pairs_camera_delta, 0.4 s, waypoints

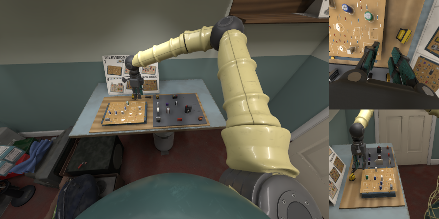R -188 -107 854, -1 70 71, 12 -71 70, 35. Camera 628, 0 -70 -72

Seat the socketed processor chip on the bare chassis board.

position x=+48 y=-29 z=+48 rotation rx=+0.2 ry=+2.6 rz=+2.3
